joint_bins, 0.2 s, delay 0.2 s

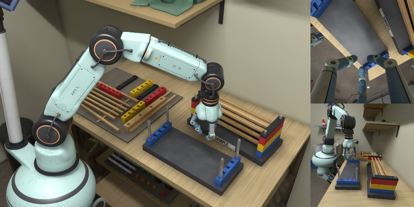R joints 50 26 84 11 66 12, 345 -401 192, 1 4 -100, 39 -92 -3, 28, tips 0 -22 147, 19 11 147, -19 11 146. Torso joints 220. Base. Camera -426 -884 1033, 57 55 -61, 67 -74 -4

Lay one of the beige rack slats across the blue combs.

113 109 155 126 117 130 51 128 128 128 128 128 128 128 128 128 128 128 128 128
